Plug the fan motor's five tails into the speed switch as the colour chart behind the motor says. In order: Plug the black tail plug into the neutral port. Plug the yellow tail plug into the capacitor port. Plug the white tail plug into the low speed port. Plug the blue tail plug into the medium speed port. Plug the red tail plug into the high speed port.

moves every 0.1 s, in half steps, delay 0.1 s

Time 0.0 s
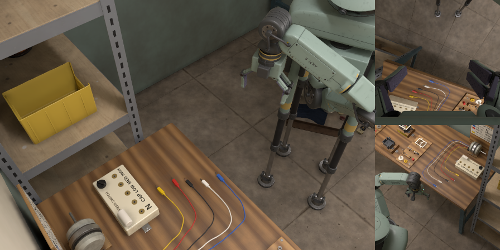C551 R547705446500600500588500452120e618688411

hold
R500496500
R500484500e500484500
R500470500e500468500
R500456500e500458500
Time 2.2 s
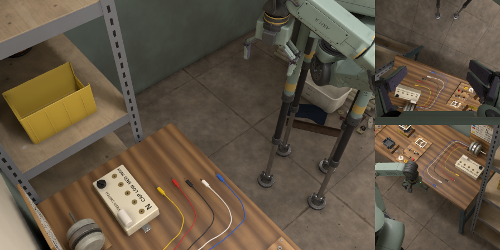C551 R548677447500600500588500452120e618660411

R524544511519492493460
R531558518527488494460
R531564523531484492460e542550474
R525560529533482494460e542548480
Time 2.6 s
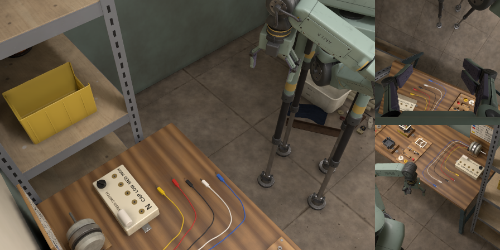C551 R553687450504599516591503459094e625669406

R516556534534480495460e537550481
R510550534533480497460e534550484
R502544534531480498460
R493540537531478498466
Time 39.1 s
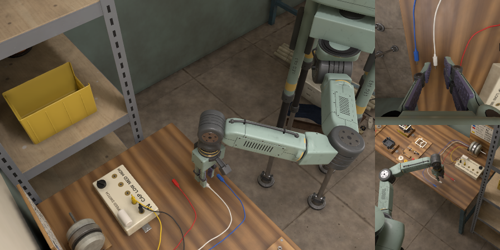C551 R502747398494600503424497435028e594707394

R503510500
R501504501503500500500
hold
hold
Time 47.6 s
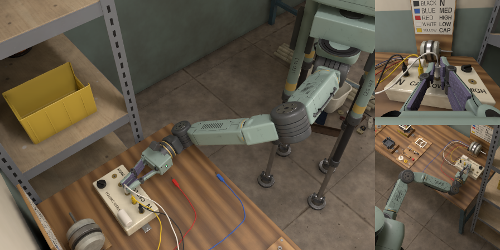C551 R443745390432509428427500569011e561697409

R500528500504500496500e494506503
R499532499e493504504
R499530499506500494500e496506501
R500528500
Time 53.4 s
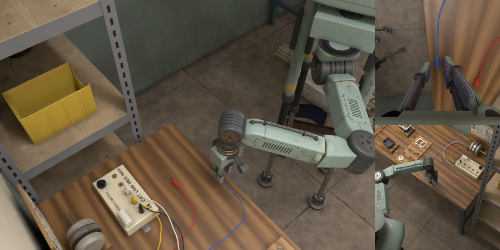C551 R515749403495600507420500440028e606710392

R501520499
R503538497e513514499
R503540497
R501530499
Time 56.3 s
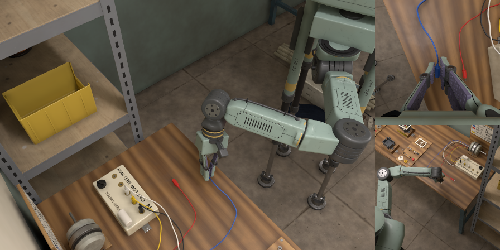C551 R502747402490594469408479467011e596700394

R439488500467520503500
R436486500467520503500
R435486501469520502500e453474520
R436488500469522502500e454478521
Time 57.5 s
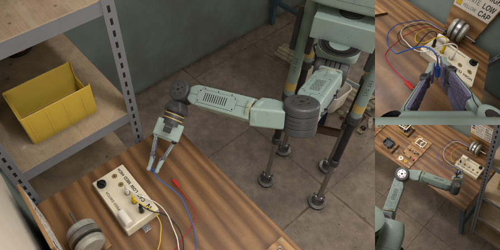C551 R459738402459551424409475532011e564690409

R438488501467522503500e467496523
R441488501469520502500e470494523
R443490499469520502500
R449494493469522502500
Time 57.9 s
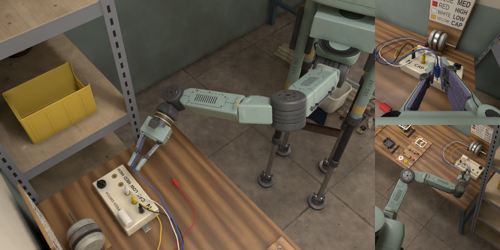C551 R447735403448534422415483549011e558689413

R459498486469522502500
R469502479469520502500
R478508480474518502500
R483512483479514501500
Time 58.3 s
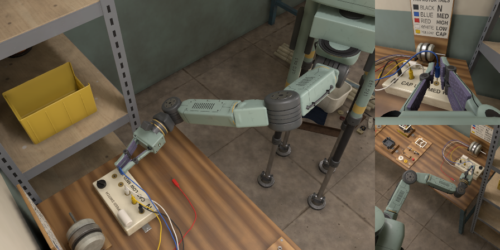C551 R438735399436515425423495564011e555691415

R490514487487508501500
R496518496494504500500
R500518500
R500512500
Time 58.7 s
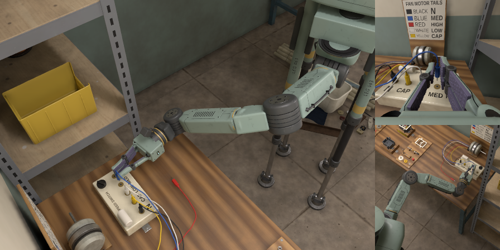C551 R437738397432509427427500568011e555694414

R500506500
R500502500
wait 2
R501504499
R501506499
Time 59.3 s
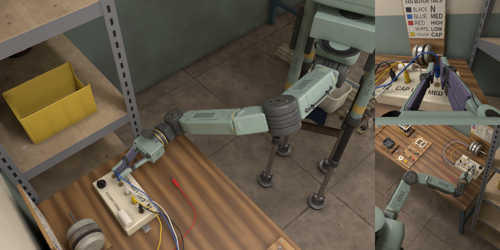C551 R437739397432509427427500568011e555695414

R499510499
R499512499
R500514500
R500514500
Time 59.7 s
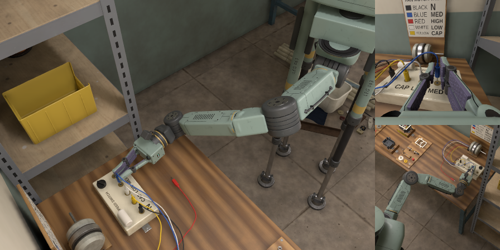C551 R437742397432509427427500568011e555697414

R500514500
R500512500e497500503
R500510500500500500500
R500512500
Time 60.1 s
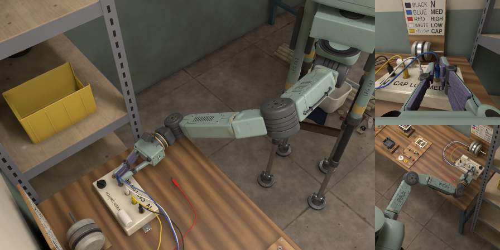C551 R437744397432508427427500569011e554698414

hold
hold
hold
hold
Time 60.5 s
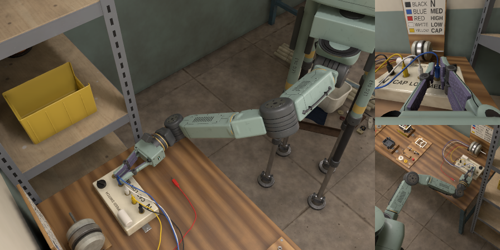C551 R437745397432508427427500569011e554698414

R500510497
R500516497503500497500
R499524499
R499530499504500496500
R499534499
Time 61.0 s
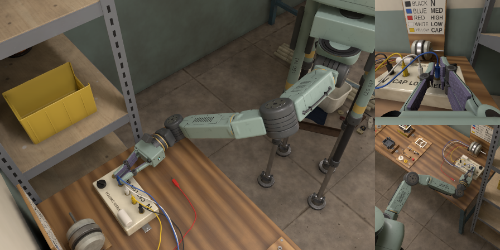C551 R436745397432508427427500568011e553699414

R499538499504500493500
hold
hold
R499520499
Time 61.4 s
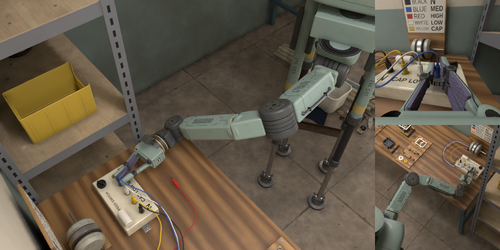C551 R436747397432508427427500568011e553700414

R500512500504502496500
R500504500501502499500
R500498500500500500500
R500496500
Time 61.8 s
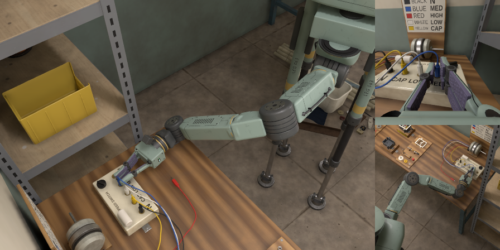C551 R436747397432509428427500569011e554700414

hold
hold
R500496500500500500517
hold
hold
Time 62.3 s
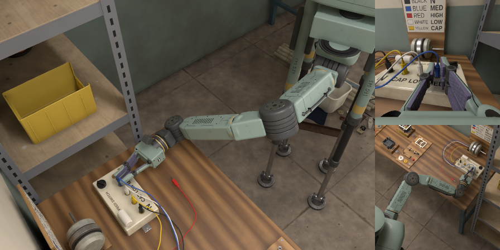C551 R436746397432509428427500569014e554699414

hold
hold
hold
R503500503
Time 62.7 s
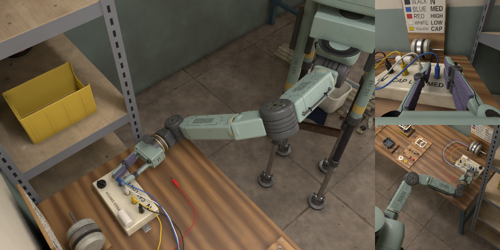C551 R436746397432509428427500569028e554699414

R507498507
R517492515
R526486525504496499500
R533482532513492499500e508474500
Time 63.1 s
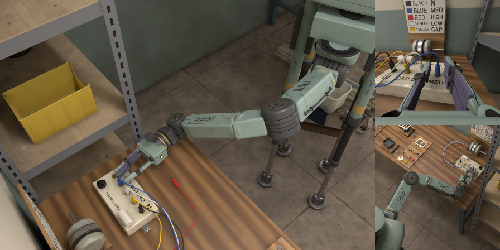C551 R440745400432510427427499568028e555697413

R537478533518488499500e507472502
R535480525524484499500e510478499
R528488509528480498500
R526496498531480498500
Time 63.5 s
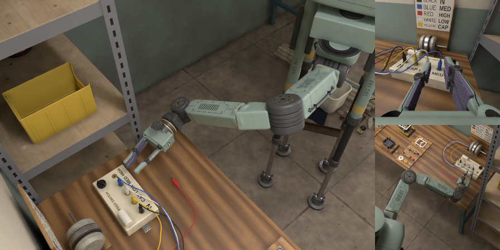C551 R447741405441523423420489558028e557693413

R523498495533480497500
R523498495533478497500
R521498493533478497500
R521500493531480498500
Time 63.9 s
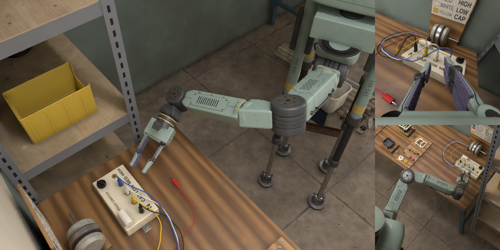C551 R452740404454544423411479541028e559693411

R523498492531480498500
R523498495534480498500
R523498495534480498500e504500496
R523500495531478498500
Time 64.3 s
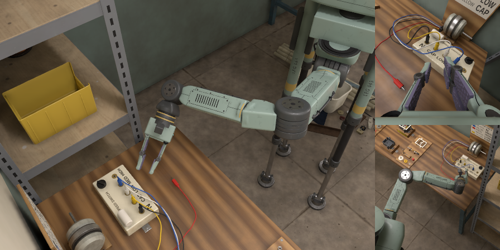C551 R456740403464560429407473524028e560694410

R523498495531478498500
R523498495533480497500
R523498495531480498500
R523502495531480498500
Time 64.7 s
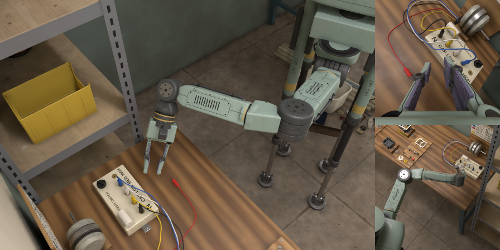C551 R461740402475577441404471503028e562695409

R523506495533480497500
R524508494533480497500
R524512496531478498500e507510493
R524512496531478498500
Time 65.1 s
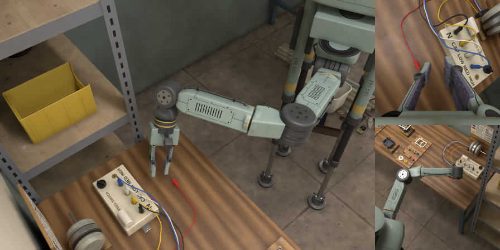C551 R467741401485589458405475481028e563698407

R524512496531480498500
R524514494531480498500
R524514494531480498500
R524512496533480497500
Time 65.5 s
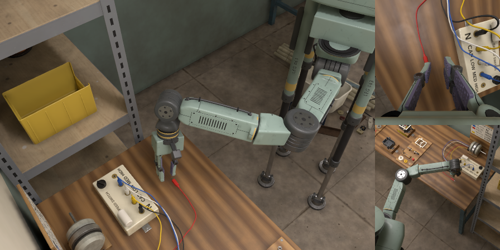C551 R473744400492598481410484459028e566703405

R526512495533480497500
R523512495530482499500
R518516496526484498500
R514516498520488498500
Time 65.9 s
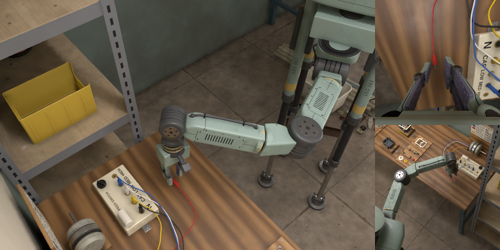C551 R477746399494600500416495447028e568707403

R507514499510494499500
R503508500503496500500
hold
R500500500500500500500
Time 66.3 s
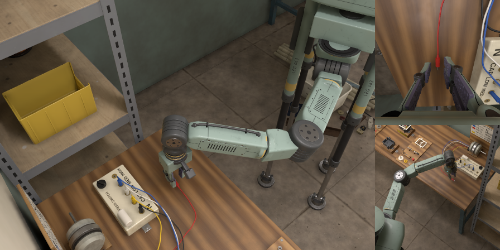C551 R479749399495600507418500442028e569710402

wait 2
R502520496e506506497
R503540492e511514495
R502542493
R500532497
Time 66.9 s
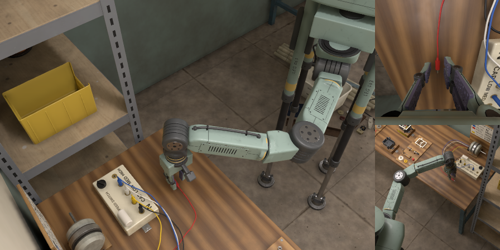C551 R479754398495600507418500442028e570712402

R500520500
R500512500
hold
hold
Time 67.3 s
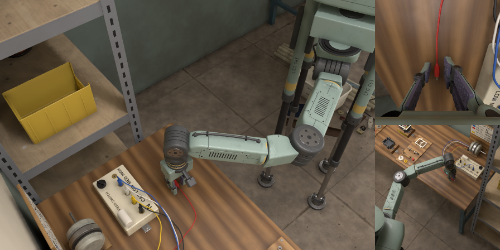C551 R479758398495600507418500442028e571714401

hold
R500500500500500500472
hold
hold
hold
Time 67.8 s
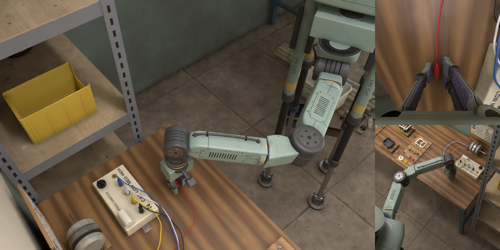C551 R479758398495600507418500442019e571714401

hold
hold
hold
hold
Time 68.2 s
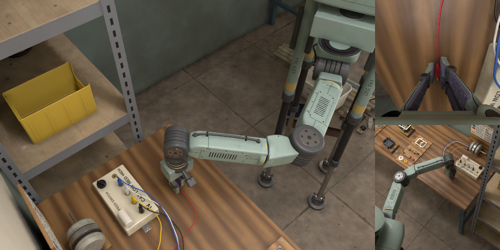C551 R479758398495600507418500442011e571714401

R500498500
R500492500
R501484499494502500500
R501474499487508501500
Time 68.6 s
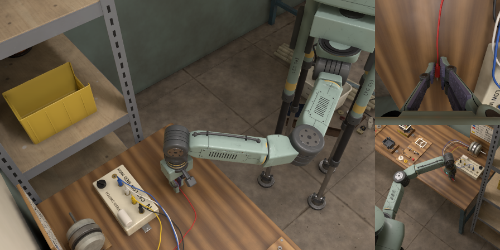C551 R479757398495600506418499442011e571714401

R497466500480514502500
R493464501474516502500
R484470504470518501500
R473478506467520501500e484466512
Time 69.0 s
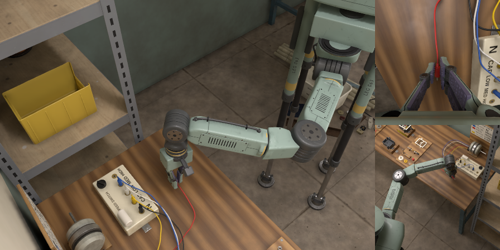C551 R478750398493599491413489452011e571709401

R467486509469520502500e480472514
R464488509469520502500e478478515
R463488510469520502500e477478516
R464488509469520502500
